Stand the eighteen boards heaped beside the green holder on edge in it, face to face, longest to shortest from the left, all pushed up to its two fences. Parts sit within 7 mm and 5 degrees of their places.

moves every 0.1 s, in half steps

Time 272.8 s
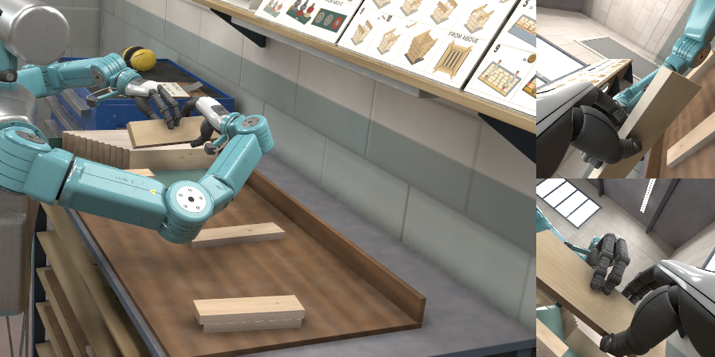C518 R466625707450561561462421548056t515508624i521580626m504580625e473640609 L454623702561575475451561563012t515468624i521441626m504440625e364620778

R529484471496500496500t500499500i500503500m500503500
R546490458488502492500t500494500i500508500m500508500 L500500502
R552510452478504487500t500495500m500508500 L500500504
R550530452473506483500t500497500m500505500 L499508520504502504500
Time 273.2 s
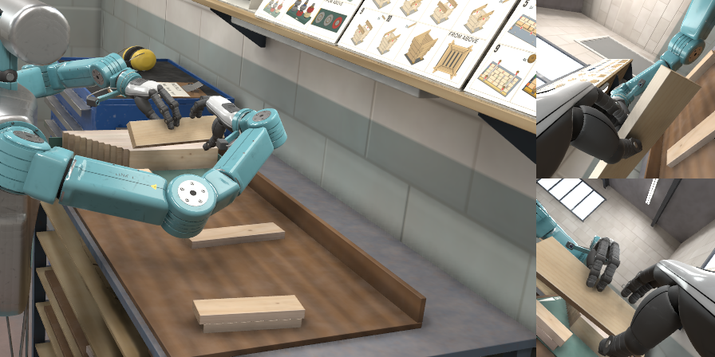C518 R474624699455569557458428555067t514504624i521587626m504587625e475635604 L454623702561575475451561563012t515467624i521441626m504440625e363620779

R546546456471508479500t501500500 L498520544512504508500
R544556460469508479500t501501500 L497532570518506511500
R541558461467508479500e507472476 L497542588524508513500
R541558461467508479500t500501500 L496546596525510515500
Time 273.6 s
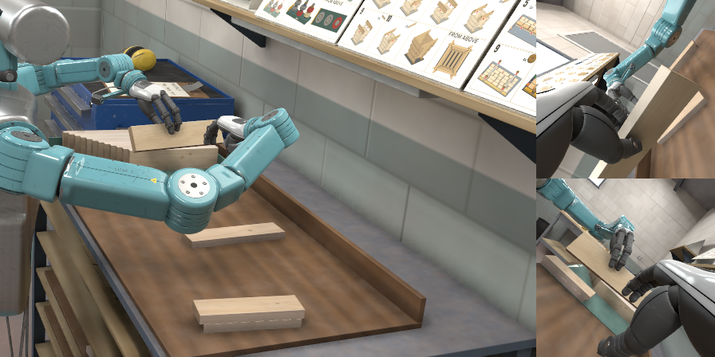C518 R484636689470586541453449572069t515504624i521588626m504588625e476630599 L454630716555582482450549571012t515467624i521441626m504440625e358620779

R543558462467508477500 L494546598525510515500
R541560461467506477500 L494546600525510515500
R541558461467508479500 L496548600527510515500e498498500
R541558463469508479500 L496546598527510515500e504496500
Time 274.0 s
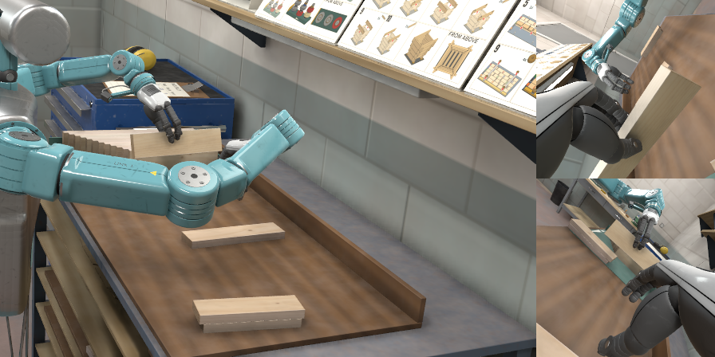C518 R494649680486597520451476584068t515505624i521588626m504588625e477626596 L452641738544589494451530582012t515467624i521441626m504440625e355622779

R539556465469508479500 L496546598527510515500e508498500
R533546469475506483500 L496548596525508515500
R523532479482504487500 L497548594525508515500
R512518488490502494500 L497546578522508513500
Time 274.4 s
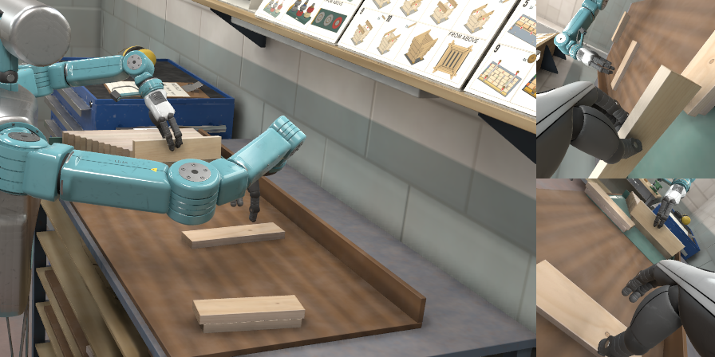C518 R502659673499600502453498588068t515505624i521588626m504588625e477625595 L451651759535593508455509589012t515467624i521441626m504440625e357622779

L498544554516504509500
R500502500498500498500 L499534530510502504500
L500516512
R500500500500500500500
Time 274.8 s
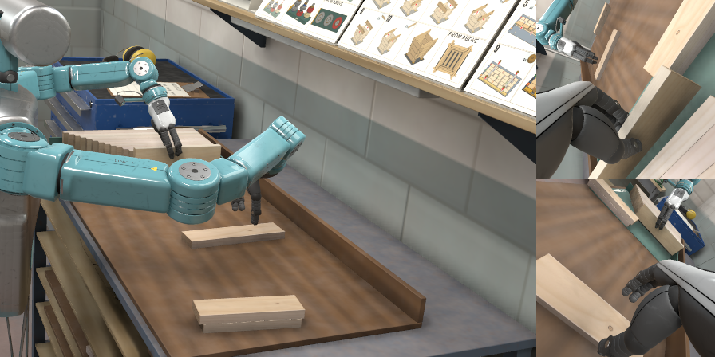C518 R502660672500600500453500588068t515505624i521588626m504588625e477624596 L451658767531594514458500591012t515467624i521441626m504440625e359623779

hold
R500500500
hold
hold
L500498500
hold
L500498500
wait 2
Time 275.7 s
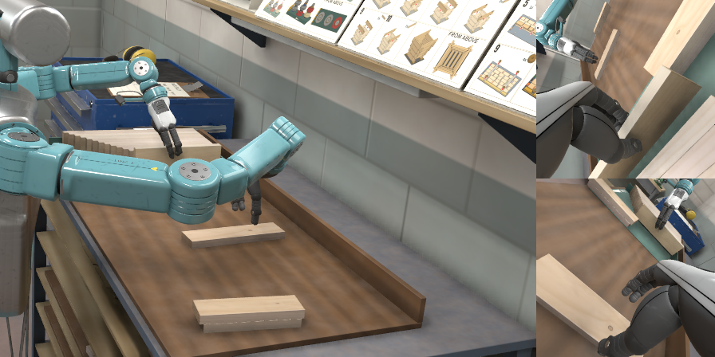C518 R502660672500600500453500588068t515505624i521588626m504588625e477625596 L451658767531594514457500591012t515467624i521441626m504440625e359623779

R504528502 L500506502
R508556504e498520506 L502512504
R508558504e496520506 L504520508i499512495m501505498
R504538502e498514502 L506524508500502500500
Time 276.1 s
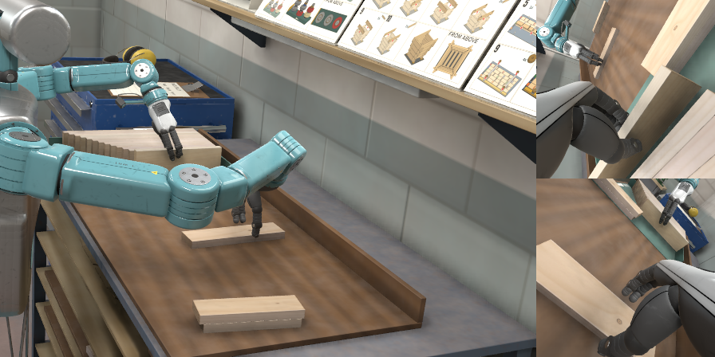C518 R504668673500600500453500588068t515505624i521588626m504588625e477628597 L451660768531594514457500591012t515467624i521441626m504440625e359624779

R500520500 L508518508
L512510506
L510504504
L506502504
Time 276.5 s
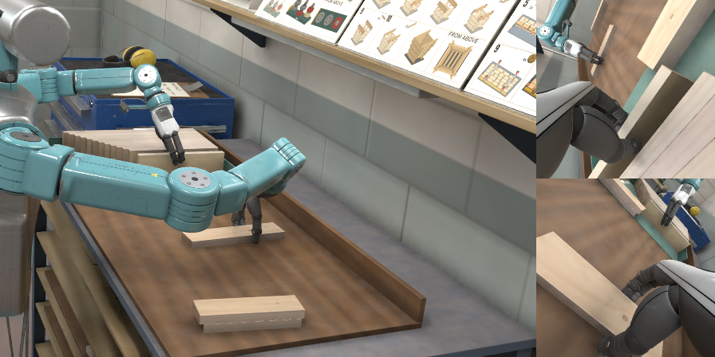C518 R504671673500600500453500588068t515505624i521588626m504588625e477629596 L453663769531594514458500591012t515467624i521441625m505440625e361625779

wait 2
L504502502
hold
R502500502
hold
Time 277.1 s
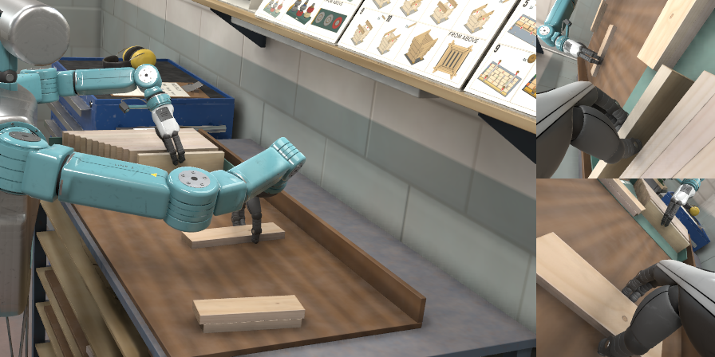C518 R504671673500600500453500589068t515505624i521588626m504588625e477629597 L453663769531594514459500591012t515467624i521441625m505440625e362625779

R502500500
hold
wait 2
R502502502t500505500i500496500m500495500 L504498502t501491497i500506498m500503499
R502504502 L504496502500498502500t500501500i500501500m500501500
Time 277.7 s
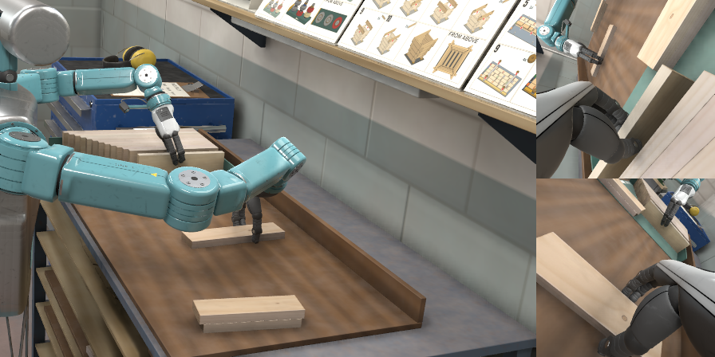C518 R504671673500600500453500589067t515506624i521588626m504587625e477629597 L453663769531594514459500591012t516467624i521441625m505440625e362625779

Rm500495500 L504494500510494504500i500499500m500499500
Rt500504500i501496500m500495500 L504494496520492509500t499501500i500498500m500498500
Rt500504500i501496500m500495500 L504492492528490513500t499501500i500498500m500497500
Rt500504500i500496500m500495500 L504494490531488515500t500502500i500497500m500497500
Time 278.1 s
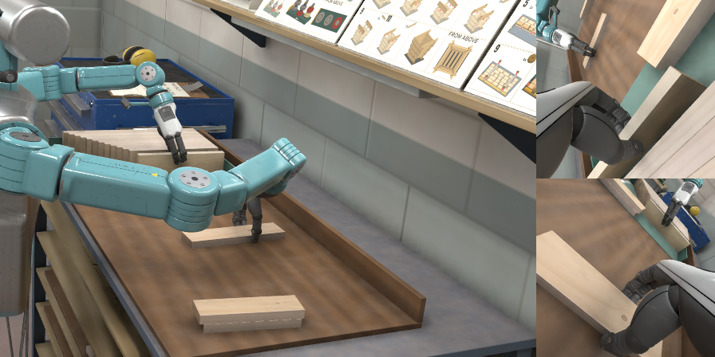C518 R504671673500600500453500588056t515510624i521582626m504581625e477629597 L454662769524593527454487588017t516470625i521439625m505438625e364623778

Rt500499500i500495500m500501500 L504494490533486515500t500508500i500492500m500492500
Rt500501500i500499500m500499500 L504494490533486515500t500512500i500486500m500487500e532474493
R500500498t501515499i500492499m500495499 L504492490533486515500t500516500i500483500m500483500
Rt502531495i499483497m500489498 L504492492533488515500t500515500i500484500m500484500
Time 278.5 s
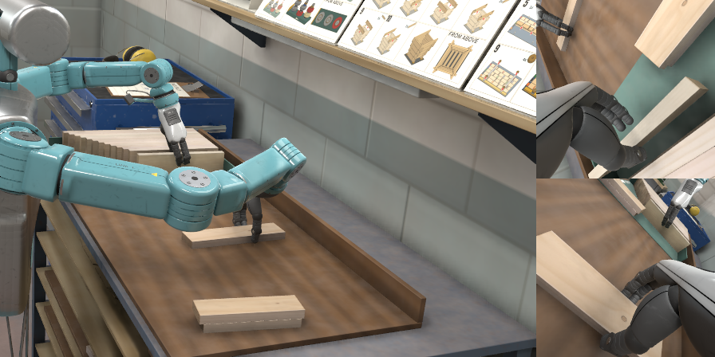C518 R504671673500600500453500588054t515511625i521580626m504581626e477629597 L454660768510585551449461576041t515481625i521425626m505425625e371618777

R500498500t503541489i499475494m501486496 L504498492531488515500
R498490502t503539489 L504502494531486515500
R492460506504498502500t503540489i499473494m501484496 L502508498533486515500i500498500
R485434513510498506500m500484496 L500512500532488513500
